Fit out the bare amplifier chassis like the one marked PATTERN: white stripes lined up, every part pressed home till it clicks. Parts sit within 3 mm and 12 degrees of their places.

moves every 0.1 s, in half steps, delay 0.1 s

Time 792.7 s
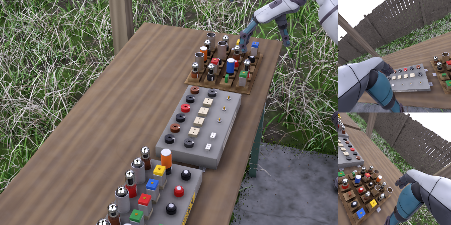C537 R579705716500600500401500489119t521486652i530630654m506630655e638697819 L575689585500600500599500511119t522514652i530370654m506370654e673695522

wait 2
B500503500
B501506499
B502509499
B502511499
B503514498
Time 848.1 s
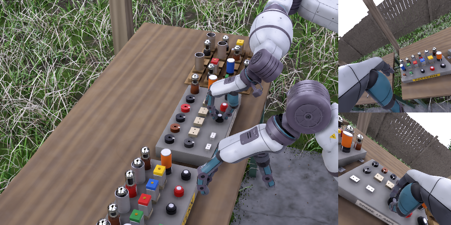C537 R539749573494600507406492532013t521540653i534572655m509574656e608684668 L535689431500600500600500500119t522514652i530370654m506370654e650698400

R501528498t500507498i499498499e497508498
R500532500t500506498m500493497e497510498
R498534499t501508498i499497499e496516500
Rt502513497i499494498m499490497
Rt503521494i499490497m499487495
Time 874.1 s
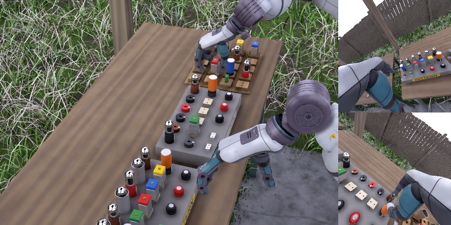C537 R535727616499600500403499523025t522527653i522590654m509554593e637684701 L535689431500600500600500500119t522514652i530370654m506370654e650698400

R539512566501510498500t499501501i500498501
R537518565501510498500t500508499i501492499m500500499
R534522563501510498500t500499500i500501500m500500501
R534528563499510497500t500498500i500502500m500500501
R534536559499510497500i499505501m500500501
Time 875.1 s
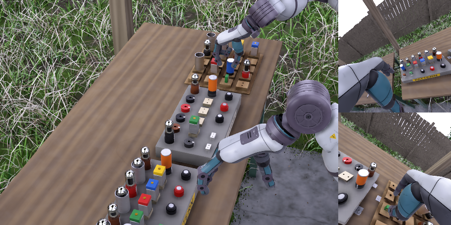C537 R553744646500600500408500538020t521530653i523586654m509554593e660696717 L535689431500600500600500500119t522514652i530370654m506370654e650698400

R503534507
R502526501500502500500
R500516500
hold
hold
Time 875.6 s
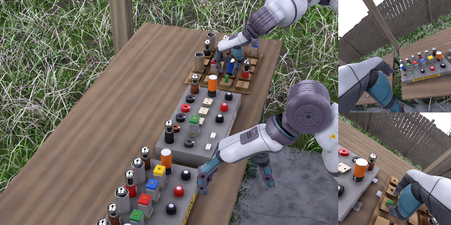C537 R553751647500600500408500539020t521530653i523586654m509554593e661698718 L535689431500600500600500500119t522514652i530370654m506370654e650698400

hold
R500518500t500503500i500498500
R500534500t500505500i500496500
R500540500
R500530500t500504500i501496500e500502500
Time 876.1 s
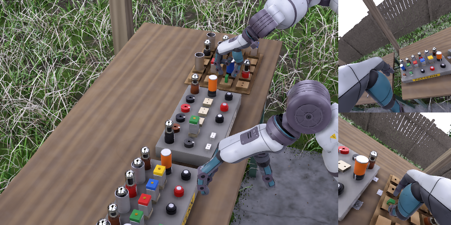C537 R553756647500600500408500539015t521533653i523583655m509554593e660700718 L535689431500600500600500500119t522514652i530370654m506370654e650698400

R500518500i501496500
R501506498t500503500
Rt500503500i500496500
R500502500t500503500i500496500
Rt500503500i500496500
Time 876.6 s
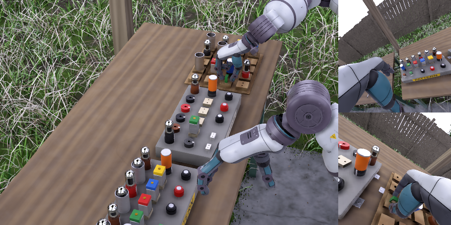C537 R553759647500600500408500539008t522538653i524578655m509554593e660700718 L535689431500600500600500500119t522514652i530370654m506370654e650698400

Rt499503500i500496500
Rt499503500i500496500
R500498500t500503500i501496500
R500488500t500504500
R500476500t500499500i500499500
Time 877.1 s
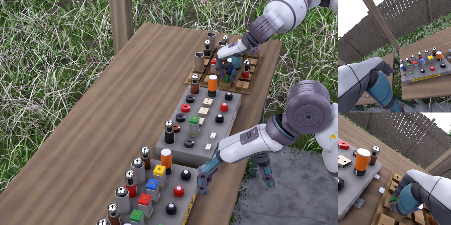C537 R553759647500600500408500539001t521542653i524572655m509554593e660700718 L535689431500600500600500500119t522514652i530370654m506370654e650698400

R500454496t501504498i501495498m500500499
R497434489t501510497i501489496m500499496
R492418471t502515496i502486495
R490416451m500500496e460456473
R487424431m500500496
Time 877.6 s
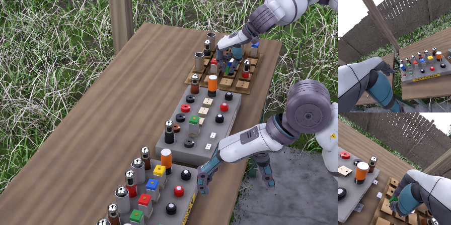C537 R552744643500600499408500539000t521544653i524571654m509553589e656694715 L535689431500600500600500500119t522514652i530370654m506370654e650698400

R483438417m500500496
R480456407m500500496
R477468401m500500496e425460439
R477482396e425462435
R478488395m500500496e425468430
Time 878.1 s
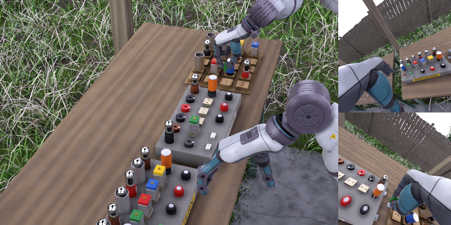C537 R547730620500600500408500539000t521544653i524571654m509554583e638683701 L535689431500600500600500500119t522514652i530370654m506370654e650698400

R478496395e428476430
R478502395e432478427
R480510396m500502499
R480514396
R480518396
